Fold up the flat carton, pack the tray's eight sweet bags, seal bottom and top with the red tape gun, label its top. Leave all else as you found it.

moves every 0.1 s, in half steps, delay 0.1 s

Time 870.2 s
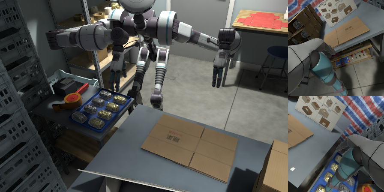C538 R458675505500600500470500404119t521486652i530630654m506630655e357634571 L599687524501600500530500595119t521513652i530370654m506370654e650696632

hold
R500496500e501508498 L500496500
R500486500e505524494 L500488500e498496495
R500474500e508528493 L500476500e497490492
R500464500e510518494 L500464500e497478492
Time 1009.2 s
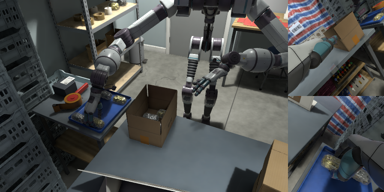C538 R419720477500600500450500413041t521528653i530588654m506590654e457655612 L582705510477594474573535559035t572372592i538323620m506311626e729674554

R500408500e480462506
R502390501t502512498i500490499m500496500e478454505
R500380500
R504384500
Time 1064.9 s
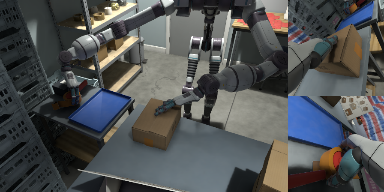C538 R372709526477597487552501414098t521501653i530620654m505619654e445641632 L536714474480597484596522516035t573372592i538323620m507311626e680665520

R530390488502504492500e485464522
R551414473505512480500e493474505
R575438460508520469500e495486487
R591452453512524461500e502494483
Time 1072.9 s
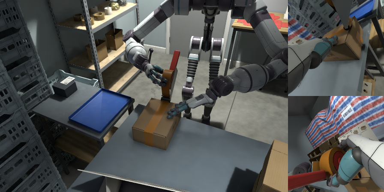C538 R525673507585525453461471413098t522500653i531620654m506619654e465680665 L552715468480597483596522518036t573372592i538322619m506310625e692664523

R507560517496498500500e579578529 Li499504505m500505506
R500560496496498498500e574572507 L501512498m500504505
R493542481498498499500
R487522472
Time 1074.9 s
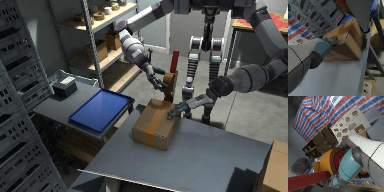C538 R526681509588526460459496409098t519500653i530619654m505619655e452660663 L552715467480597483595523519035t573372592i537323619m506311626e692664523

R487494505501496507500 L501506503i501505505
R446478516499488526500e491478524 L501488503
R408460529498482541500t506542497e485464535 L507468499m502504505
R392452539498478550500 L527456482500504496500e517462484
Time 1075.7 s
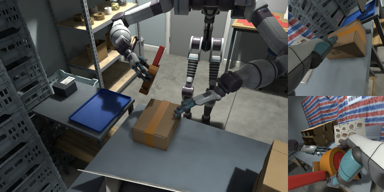C538 R494671520571567477487480403098t520500653i530619654m505618655e445642672 L564706460483597484596520517034t573372592i538324621m507312627e702656522

R378496510499484535500
R375506506500486531500e494490484 Li500499499
R374512504500486531500e494492480
R375510502500486533500
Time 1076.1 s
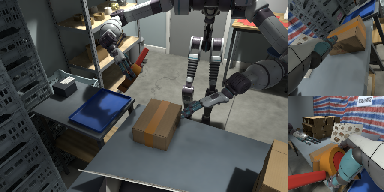C538 R467672523553583484504478402098t521500653i530619654m505618655e444639669 L568706459483597484596520517035t573372592i537323620m507311626e703655522

R378512504500486533500
R378512504500486533500
R377514503500488533500
R377514503499488535500 L500500500
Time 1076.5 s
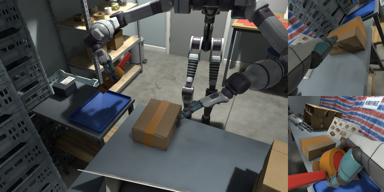C538 R440675524534593488520480404098t521500653i530619654m505618655e444642662 L568706459483597484596520517035t573372592i537322619m507311626e703655522

R377514503499486535500e498496459
R376512505501486534500
R378512505501488534500
R380516505499488535500
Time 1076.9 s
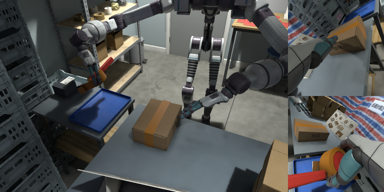C538 R412679525512599489534486407098t522500653i530619654m505618655e444642652 L568706458483597484596520517035t573372592i537322619m507311626e703655522

R378514504499488535500
R382518505501488534500
R391526505500488533500
R410544503500490529500
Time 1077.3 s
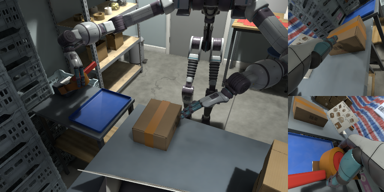C538 R386684526490599488546494411098t522500653i530619654m505618655e445642640 L568706459483597484596520517035t573372592i537322619m507311626e703655522

R433564501500494522500
R462590501e510520474
R481610502t502530500i499478502m501491500e514528476
R493616501t500509501i500494501m500497500e517534475
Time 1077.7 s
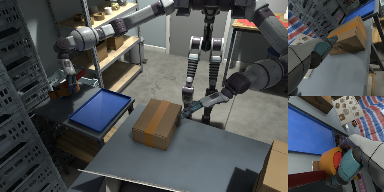C538 R373700526479597487550499413098t522500653i530619654m505618655e447646632 L568706459483597484596520517035t573372592i537322619m507311626e703655522

R498606499t500499500i500501500m500501500
R500578500
R499544502501500503500i500501500m500501500
R499518502t499500500m500501500
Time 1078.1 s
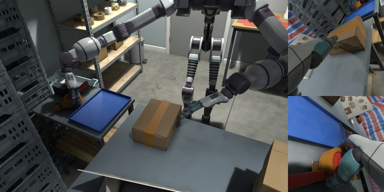C538 R373720526479597487550499413103t523497653i530621654m505619655e450651626 L568706458483597484596520517035t573372592i537322619m507311626e703655522

R501510503t500498500i500502500m500503500
Rt500492500i500506500m500508500
Rt500491500m500510500
Rt499491499i499503500
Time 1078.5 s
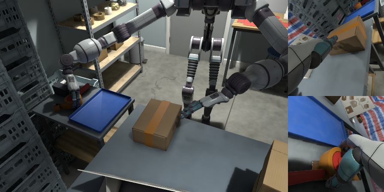C538 R373722526478597487550500413115t522492653i530628654m505625655e451652626 L568706459483597484596520517035t573372592i537322619m507311626e703655522

Ri499502499
L500498500
Ri500501499 L499498502
Rt500501500
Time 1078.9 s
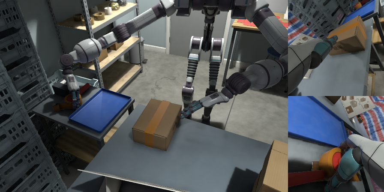C538 R373722527478597487550500413119t521485651i529630653m505630655e451652626 L568706459483597484596520517035t573372592i537322619m507311626e703655522

Ri501502499m501500500
hold
hold
Rt500501501
Ri501504499
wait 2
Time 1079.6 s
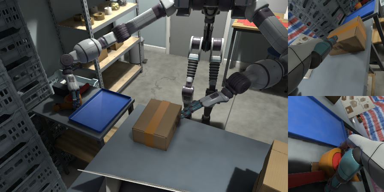C538 R373722527478597487550500413119t521486652i530630653m506630655e451652627 L568706459483597484596520517035t573372592i537322619m507311626e703655522

Ri500503499
R500486500i500502499
R500448500t500502500i500501500
R500412500t500505502i500496502m500497500
R500392500i500492502m500494499
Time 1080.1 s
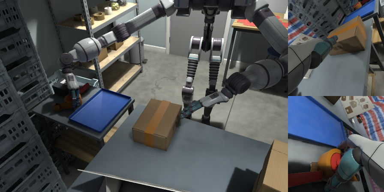C538 R372714527477597487550500413119t522488652i530633653m506630655e449649630 L568706459483597484596520517035t573372592i537322619m507311626e703655522

R501392507496502498500i500489502m500491500
R497406525491506496500i500490501m500490500e480470559
R493434541486510493500i500490500m500489500e482478578
R493470548481512493500i500490500m500489500e489488588
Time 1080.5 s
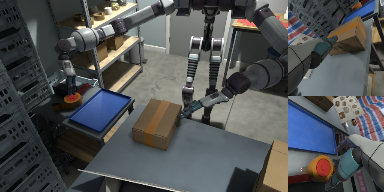C538 R373695529478596485548497412109t522491653i530620655m506621655e445644638 L568706459483597484596520517035t573372592i537322619m507311626e703655522

R493498548479512492500i500490500m500489500e495498584
R492506545479512492500i500490500m500489500e500502578
R493506543479512492500i500490500m500489500e505502573
R494504544479512492500i500490500m500489500
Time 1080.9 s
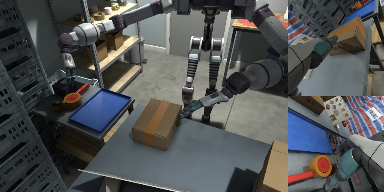C538 R371691540480594472538481409094t522491653i530605655m506605655e444642660 L568706459483597484596520517035t573372592i537322619m507311626e703655522

R494506544479512492500i500490500m500489500
R494508544481512493500i500489500m500489500e515524556
R493508543483510494500i500489500m500489500e524542547
R493508543481510493500i500489500m500489500e529556541
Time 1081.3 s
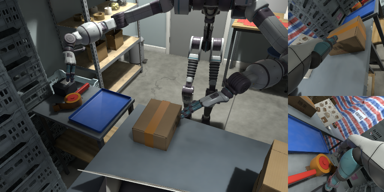C538 R370692549482590460528466410080t522491653i530592655m506591655e448647673 L568705459483597484596520517035t573372592i537322619m507311626e703655522

R494508546481512493500i500494500m500495500e536566540
R492510558475516492500i500494500m500495500e551584542
R490512577468522489500t500508501i500495498m500498499e565594549
R487516591464526487500t500501500i500497500m500498500e575596552 L500500500
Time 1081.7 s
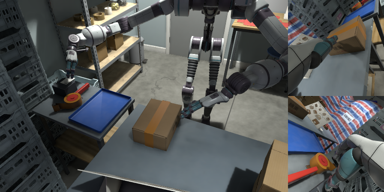C538 R368693560482583447516449415071t522491653i530583655m506583655e458663683 L568705459483597484596520517035t573372592i537322619m507311626e703655522

R486518604458528486500t500503500e587602544
R486520613451530486500t500503499e598610532
R484522617450534485500t500508500e602608514
R486522607456530485500t500510500e592592498
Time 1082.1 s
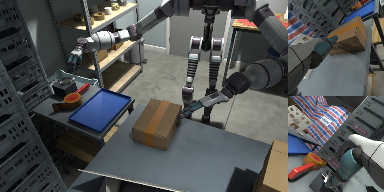C538 R365695583476564427492424435063t522498654i530581655m506582655e478685691 L568706459483597484596520517035t573372592i537322619m507311626e703655522

R493516561473518491500t500511500e554552490
Rt500510500
R500502496t499510500
Rt499511500
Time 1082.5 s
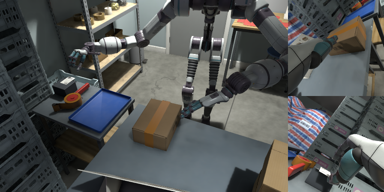C538 R363697594470553421481415450050t522510654i530581655m506581655e485692689 L568705459483597484596520517035t573372592i537322619m507311626e703655522

Rt500511500
R501500498t500512500
R501498498t500511500
hold
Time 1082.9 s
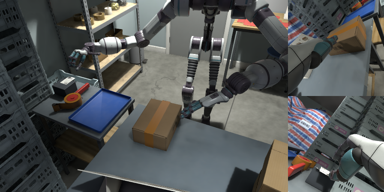C538 R363697594470553421481415450037t521524654i530581655m506581655e485692690 L568705459483597484596520517035t573372592i537322619m507311626e703655522

R501500498t500507500
Rt500505499i500498499m500499500
Rt501516496i500491497m500495498
Rt500503500i500501500m499500500
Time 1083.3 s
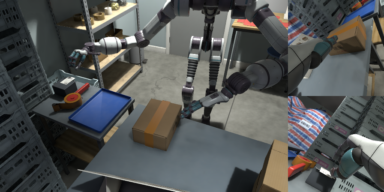C538 R364697593470553421481415450027t522533653i530579654m506581655e485692689 L568706459483597484596520517035t573372592i537322619m507311626e703655522

R496514494500498500500
R491534482500494500500m500503501
R488548474498492499500
R487552472498492499500
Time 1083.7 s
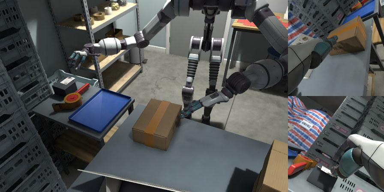C538 R363702591472553420483415450026t521535654i530581655m506581654e482692683 L568705459483597484596520517035t573372592i537322619m507311626e703655522

R487544472500494500500
R486530473502496501500
R485518475
R486508473
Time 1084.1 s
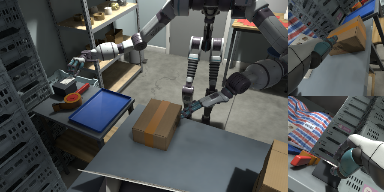C538 R360711585476552418485415450026t521535654i530581655m506581655e478691674 L568706459483597484596520517035t573372592i537322619m507311626e703655522

R484502473
R484502473t500503500i500499500
R490502480t500506500i500495500m500496500
R495496491500500500500t500507500i500494500m500495500e491492500
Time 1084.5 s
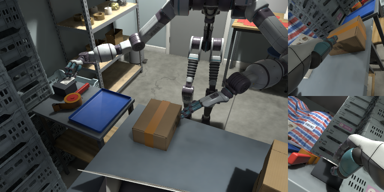C538 R357711579476553418485415449025t521536654i530581655m506581655e474689668 L568706459483597484596520517035t573372592i537322619m507311626e703655522

R500494500t500506500i500494500m500495500e496494509
R501494503t500506500i500494500m500495500e499498506
R502496501t500506500i500494500m500495500e501502503
R500494500t500506500i500494500m500495500
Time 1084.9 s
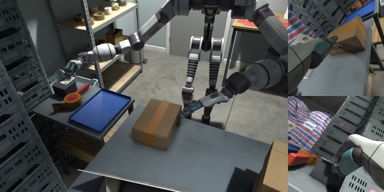C538 R357710578476553418485415449010t522544654i530573655m506575655e474688669 L568705459483597484596520517035t573372592i537322619m507311626e703655522

Rt500506500i500494500m500495500
Rt500505500i500494500m500495500
Rt500501499i500498499m500495499
Rt500504499i500496499m500499500
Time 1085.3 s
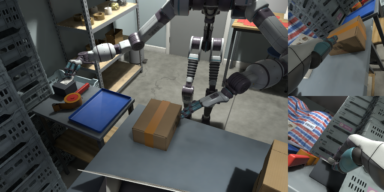C538 R357710578476553418485415449000t522548654i530567656m506568655e474688670 L568705459483597484596520517035t573372592i537322619m507311626e703655522

Rt500509497i499494498m500500499
Rt501514496i499491497m500499499
R504496506t501515495i499490496m500498498
R509490518m500497499
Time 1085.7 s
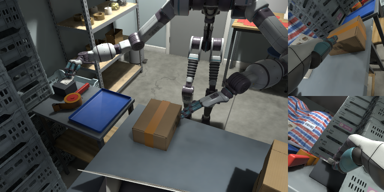C538 R357709578476553418485415449000t521551653i530566655m506568654e474688670 L568706459483597484596520517035t573372592i537322619m507311626e703655522

R514486527
R517484530t502509497i500492497
R518474533t502507498i500493498m500498499
R520462536
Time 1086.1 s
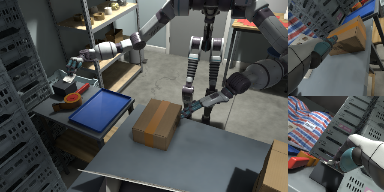C538 R360706584476553419485415449000t521552653i530566655m506567654e478690678 L568705459483597484596520517035t573372592i537322619m507311626e703655522

R523454540
R525452541t502509497e517496557
R517462530t502510497i500493497
R506482514498498499500t502511496i499492496
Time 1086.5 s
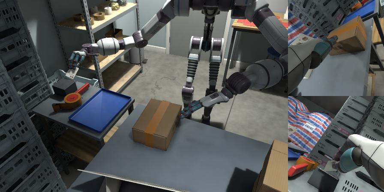C538 R364696593476553419485415449000t521552653i530565655m506567654e482690689 L568706459483597484596520517035t573372592i537322619m507311626e703655522

Rt502512496m500498499
Rt502509497i499492497
hold
hold
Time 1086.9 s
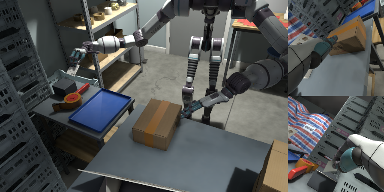C538 R365695594477553418485415450000t521552653i529566655m505567653e482690689 L568706459483597484596520517035t573372592i537322619m507311626e703655522

Rt502507498i500493498m501499500
R499500502
R499500502
Rm500498499
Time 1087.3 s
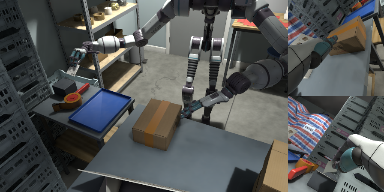C538 R365695594477553418485415450000t521552653i530565655m506567654e482690689 L568706459483597484596520517035t573372592i537322619m507311626e703655522

hold
hold
R507456495
R519418485
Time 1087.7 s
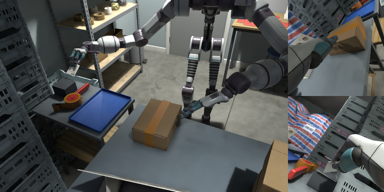C538 R365694594477553418485415450000t521552653i530565655m506567654e482689690 L568706459483597484596520517035t573372592i537322619m507311626e703655522

R549432463e514496536
R577472442t503510497i499493497
R590494428t503511497i499492497m500498499
R594498421t503511496e539526512
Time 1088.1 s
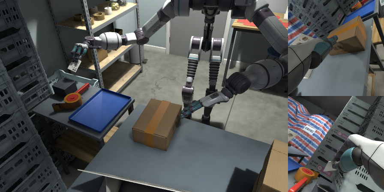C538 R377682584476553419485415449000t521552653i530565655m506567654e488691696 L568706459483597484596520517035t573372592i537322619m507311626e703655522

R595502422m500497498e533518514
R596502424500498500500i500491496
R596500424
R596500424e514508507 L494500495500504500500
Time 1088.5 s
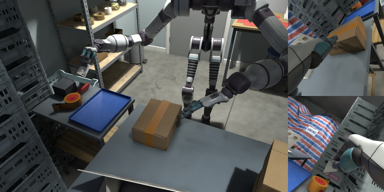C538 R397682567476553419485415449000t521552653i530565655m506566653e493694699 L568705459483597484596520517035t573372592i537322619m507311626e703655522

R597500422e505500509 L462490464499518497500
R595500423e494492508 L428478432499534497500
R587502424e480480508 L415472419499540497500
R584504427e463466509 L415476424499540497500
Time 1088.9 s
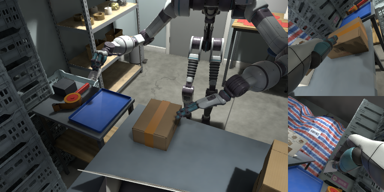C538 R418682550476553419485415449000t521552653i530566655m506566653e491691702 L558702449481597487598519500035t573372592i537322619m506311626e682653514

R576498439498498499500e452454508 L427476434499534497500
R564496451e442444505 L443482448499528497500
R557498456e439440497 L450482452497524496500
R562500450e432434485 L458488462497520496500
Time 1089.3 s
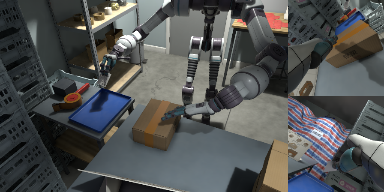C538 R434682537477553418485415450000t521552653i530566655m506566653e478678703 L543698436480598492595518475035t573372592i537322619m506311626e651645509

R577500437e422430465 L476492480
R590500428e425440444 L495502493
R596498424e441462429 L506502496498500499500
R596496424e461488419
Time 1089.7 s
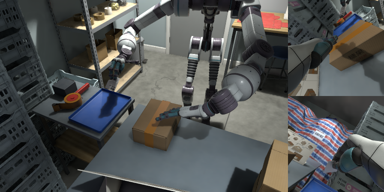C538 R451682523477552418485415450000t521552653i530566655m506566653e463666692 L538697432480598493593516468035t573372592i537322619m506311626e643641509

R594500425e480514417
R594500425e495534413 L497502501
R594498425e509546411
R595498423e519554409
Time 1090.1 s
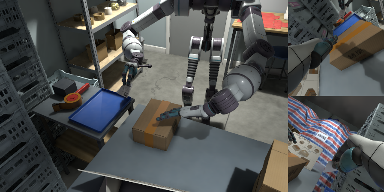C538 R472682506476552418485415450000t521552653i530566655m506566653e461672673 L538697432480598492593516468035t573372592i537322619m506311626e643641509

R595498422e527556407
R595498422e535556404
R593496423e543554405
R595498423501498498500e549552404
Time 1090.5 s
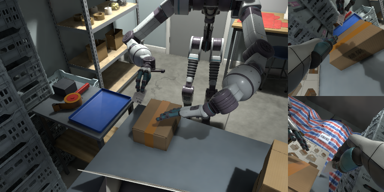C538 R493681488476553418486415449000t521552653i530566655m506566653e469685652 L538696432480598492593516468035t573372592i537322619m506311626e643641509

R595498423e555548404
R595498423e559544404
R595498423
R580500436
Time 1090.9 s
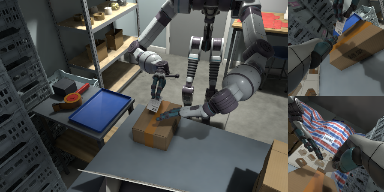C538 R513681471477553418486415449000t521552653i530566655m506566653e482695630 L538696432480598492593516468035t573372592i537322619m506311626e643641509

R543498465
hold
hold
hold
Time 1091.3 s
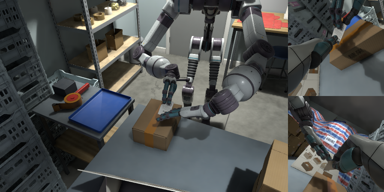C538 R522681464477553418486415449000t521552653i530566655m506566653e486696624 L538697431480598492593516468035t573372592i537322619m506311626e643641509

hold
hold
R499502497 L503502499
hold
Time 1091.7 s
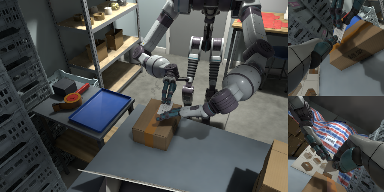C538 R522681464478553418486415449000t521552653i530566655m506566653e486696625 L538697432480598492593516468035t573372592i537322619m506311626e643641509

Rt504510497i499490497m500499500 L500502500
hold
hold
R500520496 L505510509
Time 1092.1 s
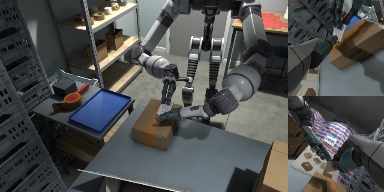C538 R521681464478553418486415449000t521552653i530565655m506566653e486696624 L538697432480598492593516468035t573372592i537322619m506311626e643641509

R497538492 L509522518
R497546492 L512530521
R497544492 L511528523
R497546492 L514532527
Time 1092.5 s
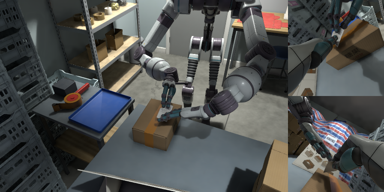C538 R521688463478553418486415449000t521552653i530565655m506566653e489699626 L540701435480598492593516468035t573372592i537322619m506311626e649647510

R497542492 L513536528
R498526495 L511538523
L507538517
L503538508
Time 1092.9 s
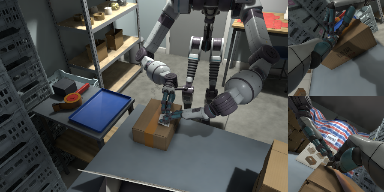C538 R521696461478553418486415449000t521552653i530565655m506566653e491701626 L543709441480598492593516468035t573372592i537322619m506311626e655653512

Rt503508498i500493497 L502538505
R500498500t501503499i500497499 L501530503i502502502
R501496498t500500499i500500499m500501500 Li503504505m500503504
R502494496t500500499i499500500m500502501 Li504506507
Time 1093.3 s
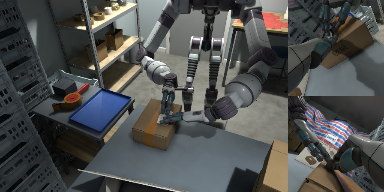C538 R520696462478553418486415449000t521550654i530566655m506565653e491701626 L543714442477597494593520469039t573372592i535318614m506307622e655656513

R501494498t500501499i500501500m500502500 L499512502497500492500m500505506
Rt501502499i500501500m500502500 L500512500i504506508m500505506
R500496500t502501500i500503500m500504500 Li504507508m500505506
Rt502497499i500509500m500507501 L500512500i503508509m499506506
